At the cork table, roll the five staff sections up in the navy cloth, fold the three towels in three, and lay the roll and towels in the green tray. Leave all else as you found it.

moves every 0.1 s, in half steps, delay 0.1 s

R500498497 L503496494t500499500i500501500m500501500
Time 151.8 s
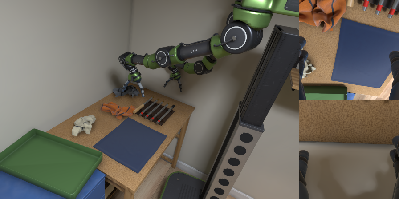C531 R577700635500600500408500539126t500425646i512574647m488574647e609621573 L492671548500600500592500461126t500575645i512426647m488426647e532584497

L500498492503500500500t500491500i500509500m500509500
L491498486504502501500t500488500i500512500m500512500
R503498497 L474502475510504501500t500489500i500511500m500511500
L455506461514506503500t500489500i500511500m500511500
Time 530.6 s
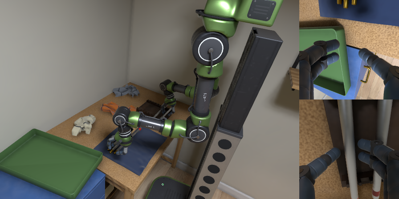C531 R560723569491599506416489553025t500479645i512521647m488520647e606637516 L475697439464591522578542454030t500524646i512477646m488477646e567637422

Rt500505500i500495500m500494500
Rt500505500i500495500m500495500
Rt500505500i500495500m500494500
Rt500502500i500499500m500499500
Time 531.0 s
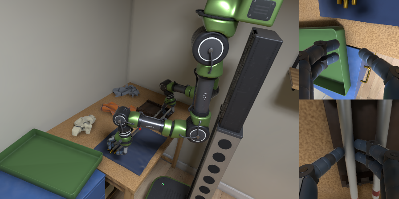C531 R560723569491599506416489553014t500484646i512516647m488515647e606637516 L475697439464591522578542454030t500524646i512477646m488477646e567637422

Rt500504498i500497498m500495498
Rt500509496i500493497m500492496
Rt500513494i500490496m500489495
Rt500512495
Rm500489496
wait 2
R501488499
R501476499
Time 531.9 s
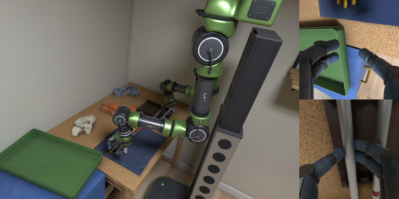C531 R560723569491599506416490553011t500486645i512515646m488514647e606637516 L475697439464591522578542454030t500524646i512477646m488477646e567637422

R500464497
R493458493501500501500
R467460476503500506500
R439470456506498508500
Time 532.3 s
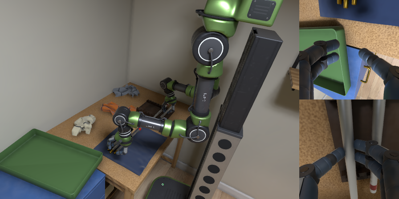C531 R560718568491599506416489553011t500486645i512515646m488514647e608636515 L475697439464591522578542454030t500524646i512477646m488477646e567637422

R423482441506498511500
R422490431504498510500
R428496425504500510500
R433498423503500508500
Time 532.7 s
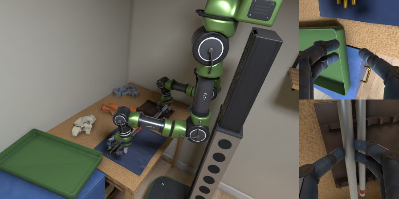C531 R549714560486599509416483552011t500486645i512515646m488514647e611636516 L475697439464591522578542454030t500524646i512477646m488477646e567637422

R437500421503500508500
R439500420501500507500
R439500417501500507500
R440500415501498507500
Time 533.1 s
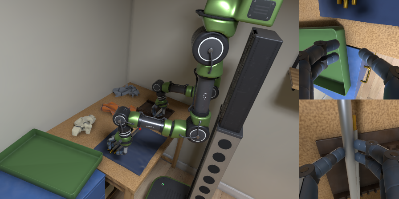C531 R537714547482598512417479551011t500486645i512515646m488514647e611636520 L475697439464591522578542454030t500524646i512477646m488477646e567637422

R442502414501498507500
R440502413501498507500
R440502413501500507500
R443504413501500507500
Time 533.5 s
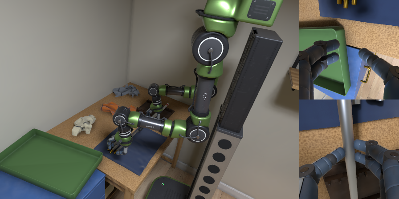C531 R526714532479597514417475550011t500486645i512515646m488514647e607637525 L475697439464591522578542454030t500524646i512477646m488477646e567637422

R444504411501500507500
R446504413501500507500
R449504413501498507500
R450504414501498507500
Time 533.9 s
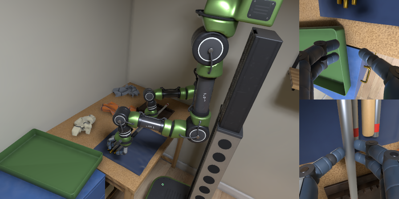C531 R515715516475595516418470549011t500486645i512515646m488514647e597638526 L475697439464591522578542454030t500524646i512477646m488477646e567637422

R450504414501498507500
R452506415501500507500
R451516410504500510500
R453526411507500513500
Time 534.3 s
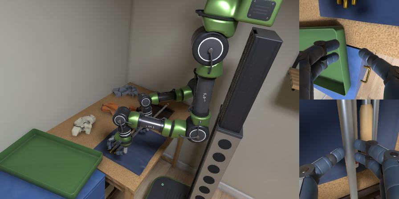C531 R507716503472594517419467548011t500486645i512515646m488514647e590637524 L475697439464591522578542454030t500524646i512477646m488477646e567637422

R463536427507500513500
R473542451506500511500
R486540475
R494532492
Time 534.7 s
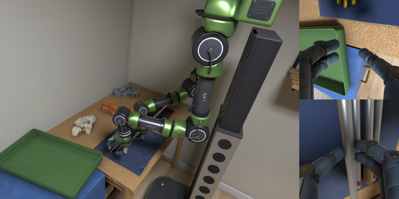C531 R499723489465591522422458547011t500486645i512515646m488514647e579635518 L475697439464591522578542454030t500524646i512477646m488477646e567637422

R500518500
hold
hold
hold
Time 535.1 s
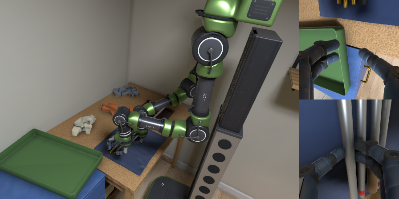C531 R499726489464591522422458547011t500486645i512515646m488514647e578635517 L475697439464591522578542454030t500524646i512477646m488477646e567637422

Rt500508497i500492497m500492497
Rt500503499i500497499m500497499
R500498500t500499500i500501500m500501500
Rt500498500i500502500m500502500
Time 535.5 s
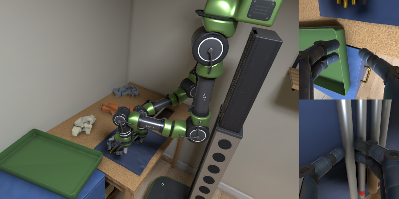C531 R499726489464591522422458547013t500485645i512515646m488515647e578635517 L475697439464591522578542454030t500524646i512477646m488477646e567637422

Rt500497500i500504500m500503500
Rm500503500
Rt500498500i500502500
Rt500498500
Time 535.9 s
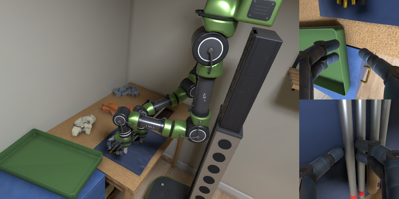C531 R498726489464591522422458547019t500482645i512518646m488518647e578635517 L475697439464591522578542454030t500524646i512477646m488477646e567637422

hold
R503496500
hold
R503494500
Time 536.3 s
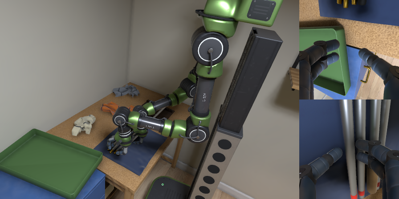C531 R498726489464591522422458547021t500480645i512519646m488519647e578635517 L475697439464591522578542454030t500524646i512477646m488477646e567637422

hold
hold
hold
R504488504t500496500i500504500m500504500
R507478507
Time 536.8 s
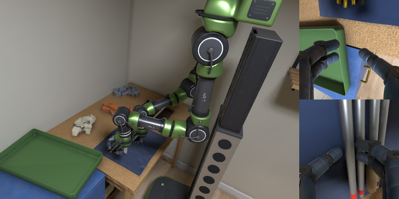C531 R498725489464591522422458547021t500480645i512519646m488519647e578635517 L475697439464591522578542454030t500524646i512477646m488477646e567637422

R514468514
R519464524499500499500
R526466539496500496500
R531470554494500492500
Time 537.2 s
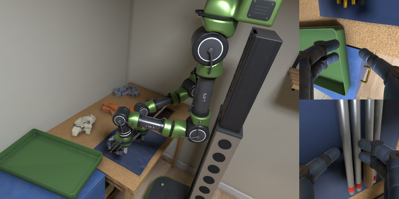C531 R500721491464591522422458547029t500476645i512522646m488522647e582636519 L475697439464591522578542454030t500524646i512477646m488477646e567637422

R539476569493500490500
R541478580494500489500
R543482590494500489500
R546484596494502489500
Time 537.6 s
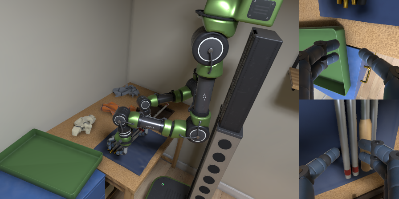C531 R506716501469593518420464548029t500476645i512522646m488523647e590637523 L475697439464591522578542454030t500524646i512477646m488477646e567637422

R549488602496502490500
R551488604496502490500
R551490607496500490500
R553492606494500489500
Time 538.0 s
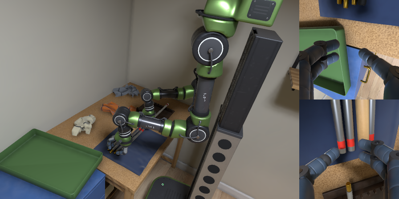C531 R514714518475596514418471550029t500476645i512522646m488523647e597638526 L475697439464591522578542454030t500524646i512477646m488477646e567637422

R551496604496500490500
R553498600496502490500
R553498597497502492500
R556500594497502492500
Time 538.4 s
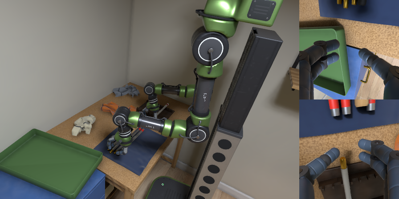C531 R523713536481598510417479551029t500476645i512522646m488523647e602637525 L475697439464591522578542454030t500524646i512477646m488477646e567637422

R561502594499500493500
R567504594499500493500
R568506593500500494500
R567508589500502494500
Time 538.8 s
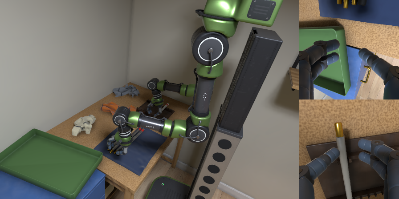C531 R533713552485599507416483552029t500476645i512522646m488523647e603637523 L475697439464591522578542454030t500524646i512477646m488477646e567637422

R563510579500502494500
R555514569500502494500
R544526555500500494500
R531538539500500494500
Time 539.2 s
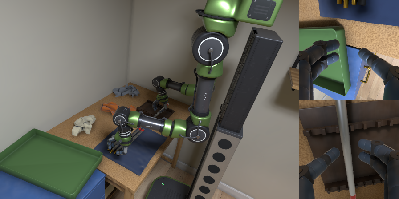C531 R545716567488599506416487553029t500476645i512522646m488523647e602637522 L475697439464591522578542454030t500524646i512477646m488477646e567637422

R520540525500500494500
R511534514
R507520507
hold
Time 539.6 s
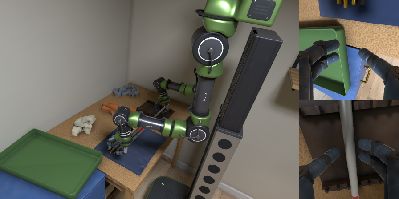C531 R548721572491599505416490553029t500476645i512522646m488523647e600638523 L475697439464591522578542454030t500524646i512477646m488477646e567637422

R503502500
hold
hold
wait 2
Rt500504500i500495500m500494500
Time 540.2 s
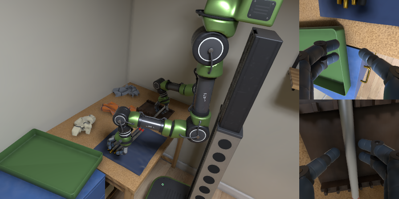C531 R548723572491599506416489553029t500476645i512522646m488523647e599638524 L475697439464591522578542454030t500524646i512477646m488477646e567637422

hold
Rt500504500
Rt500504500i500495500m500494499
Rt500504500i500495500m500494499
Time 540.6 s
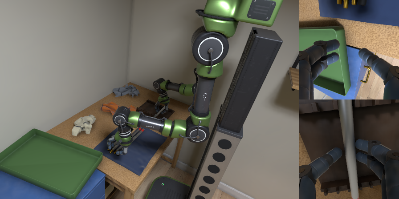C531 R548723572491599506416489553019t500481645i512517646m488517647e599638524 L475697439464591522578542454030t500524646i512477646m488477646e567637422

Rt500504500i500495500m500499500
Rt500504500i500501500
Rt500504501
Rt500502499i500496499m500496499
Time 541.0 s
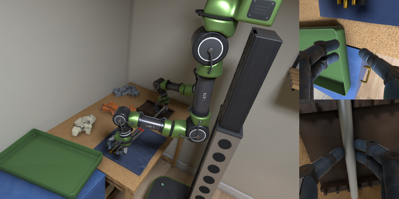C531 R548723572491599506416489553014t500485646i512517647m488517647e599638524 L475697439464591522578542454030t500524646i512477646m488477646e567637422

Rt500505497i500490497m500491497
Rt500509495i500487496m500488496
Rt500511495m500488496
hold
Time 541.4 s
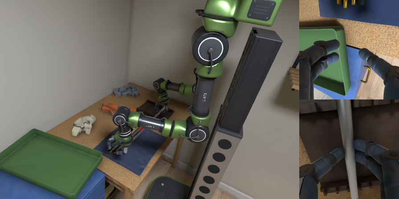C531 R548723572491599506416489553011t500486645i512514647m488515647e599638524 L475697439464591522578542454030t500524646i512477646m488477646e567637422

Rm500490496
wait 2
R501488499
R501476499
R500462494
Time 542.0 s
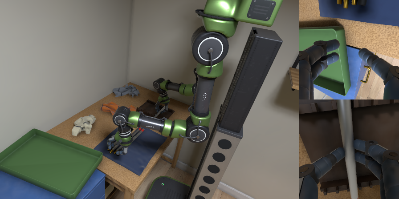C531 R548722572491599506416489553011t500486645i512514647m488514647e599638524 L475697439464591522578542454030t500524646i512477646m488477646e567637422

R494456489503500503500
R474460461504500507500
R456470431506498511500
R449482410506498511500
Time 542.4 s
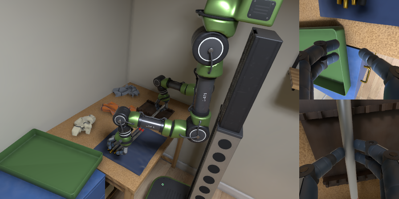C531 R546715569489599507416487553011t500486645i512514647m488514646e602637522 L476697439464591522578542454030t500524646i512477646m488477646e567637422

R449490404504498510500
R453496403503500508500
R453500403503500508500
R456502403503500508500
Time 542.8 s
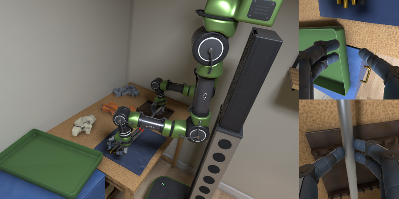C531 R536714553484598511416481551011t500486645i512514647m488514646e607637521 L475697439464591522578542454030t500524646i512477646m488477646e567637422

R456502403503498508500
R457502401501498507500
R456502400501500507500
R456502400501500507500
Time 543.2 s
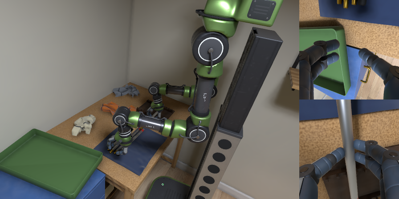C531 R529714536480597513417476550011t500486645i512514647m488514646e608637523 L475697439464591522578542454030t500524646i512477646m488477646e567637422

R457504401503500508500
R456504403503498508500
R457504401501498507500
R456504403501498507500
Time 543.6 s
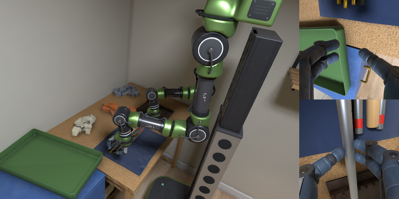C531 R521715520476596516418471549011t500486645i512514647m488514646e605637526 L475697439464591522578542454030t500524646i512477646m488477646e567637422

R457506404501500507500
R457506407501500507500
R459508408501500507500
R456516405504500510500
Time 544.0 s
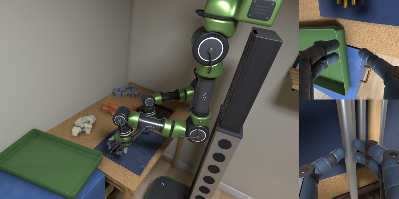C531 R513716503472595517419467549011t500486645i512514647m488514646e596638525 L475697439464591522578542454030t500524646i512477646m488477646e567637422

R453526405506500514500
R461536422506498514500
R471542446506498511500
R484540473
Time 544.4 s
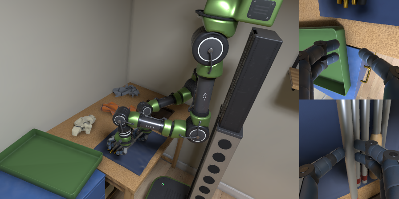C531 R505722488465591521422459547011t500486645i512514647m488514646e584636519 L475697439464591522578542454030t500524646i512477646m488477646e567637422

R493532490
R500520500499500501500
hold
R501502501
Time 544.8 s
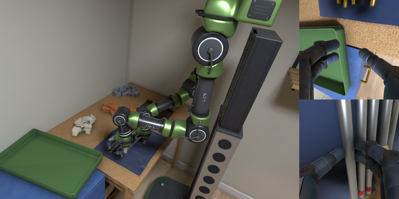C531 R503726486464591522422458546011t500486645i512514647m488514646e582636518 L475697439464591522578542454030t500524646i512477646m488477646e567637422

hold
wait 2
Rt500510496i500491497m500491497
Rt500503498i500497498m500497498
R501496501t500497501i500503500m500503500
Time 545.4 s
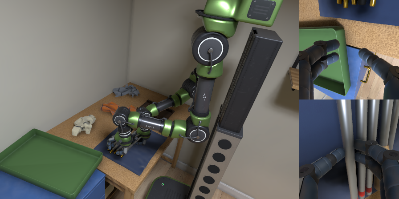C531 R503727487464591522422458546011t500486645i512514647m488514646e582636518 L475697439464591522578542454030t500524646i512477646m488477646e567637422

Rt500495501i500505500m500505500
Rt500495501i500505500
Ri500503500
R503500500i500501500
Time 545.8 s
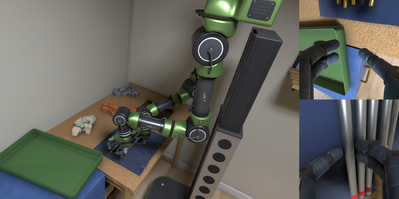C531 R503726487464591522422458546021t500481645i512519646m488519646e582636518 L475697439464591522578542454030t500524646i512477646m488477646e567637422

hold
hold
R503496500
hold
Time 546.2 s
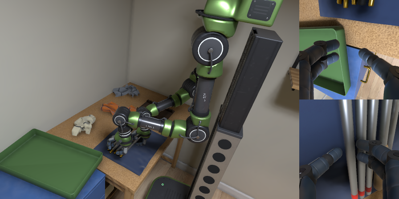C531 R503726487464591522422458546022t500480645i512519646m488519646e582636518 L475697439464591522578542454030t500524646i512477646m488477646e567637422

R503494500
hold
hold
R500498500
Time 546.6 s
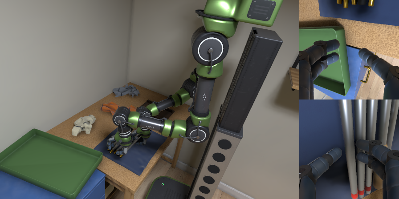C531 R503726487464591522422458546022t500480646i512519646m488519646e582636518 L475697439464591522578542454030t500524646i512477646m488477646e567637422

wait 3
R503490500499500499500t500496500i500504500m500504500 L497504506499500499500t500501500i500499500m500499500
R504478501496500496500t500495500i500505500m500505500 L493508513497500497500
R506464506494500492500 L485518527496500493500
R506456514493500487500 L479526541493500490500
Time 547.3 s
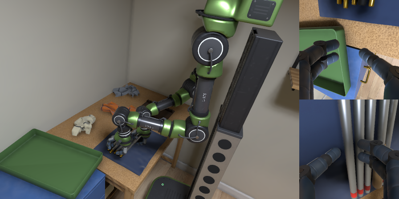C531 R503723487465592520421460547030t500476646i512523646m488523647e583636519 L474698440465591521578541453032t500525646i512476646m488476646e564637422

R503460534491500483500 L478534557493500487500
R496468558490500482500 L478538565491500486500
R489478582490500482500 L482540572491500483500
R482484598490500482500 L486538576491500483500
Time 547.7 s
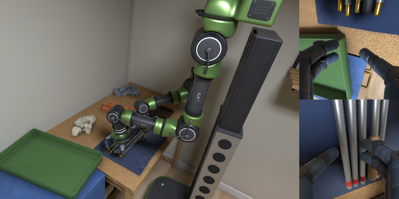C531 R504718491473595516418468548032t500475646i512524646m488524647e582636520 L471704448471594517581534452032t500525646i512476646m488476646e556638423

R479488601491500483500 L490538581491500483500
R478494599490500484500 L492536582491500486500
R478500591491500483500 L493534583490500484500
R478506582493500484500 L495532582490500482500
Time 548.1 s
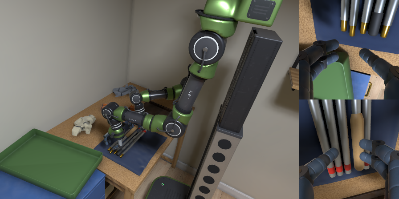C531 R500716510484598509415482550032t500475646i512524646m488524647e576635524 L468712463481598511584522450032t500525646i512476646m488476646e540636431

R478510571494502486500 L496530578490500482500
R480512559494502489500 L498526571491500483500
R486510545494500492500 L500518554494500489500
R493506530497500494500 L502510535497500492500
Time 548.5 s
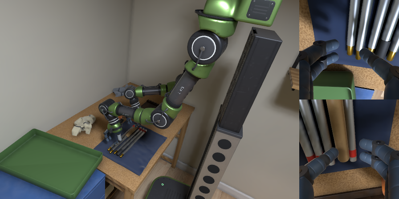C531 R496717521491600505415490551032t500475646i512524646m488524647e569633526 L468717475490599505585511449032t500525646i512476646m488476646e529633439

R497504514 L504504518499500496500
hold
hold
R503498500
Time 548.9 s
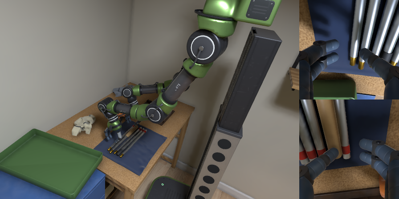C531 R495718524494600503414493551032t500475646i512524646m488524647e565632527 L468718479494600503586507449032t500525646i512476646m488476646e525631443

hold
hold
B503500500
B514500500
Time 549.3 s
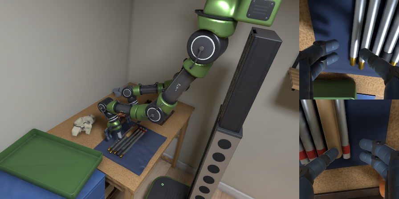C531 R495718525494600504414493551032t500475646i512524646m488524647e565632527 L468718479494600504586507449032t500525646i512476646m488476646e524631443

B527500500
L494502503 B535500500
B537500500
B531500500
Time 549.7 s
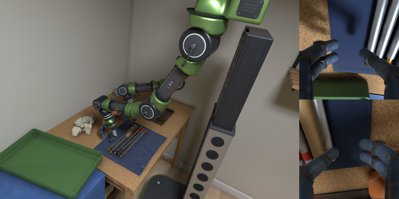C531 R485718529494600504414493551032t500475646i512524646m488524647e556632531 L458718484493600504586507449032t500525646i512476646m488476646e516631447

B519500500
hold
hold
hold
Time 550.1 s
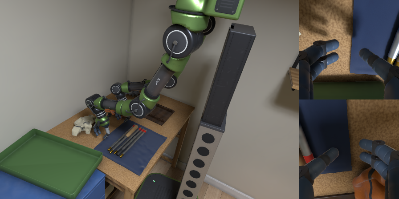C531 R478718532494600503414493551032t500475646i512524646m488524647e549632534 L451718487494600503586507449032t500525646i512476646m488476646e509631449

hold
hold
hold
hold
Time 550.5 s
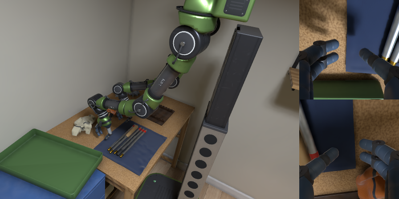C531 R479718531494600504414493551032t500475646i512524646m488524647e548632534 L451718486494600504586507449032t500525646i512476646m488476646e508631450

hold
hold
hold
hold
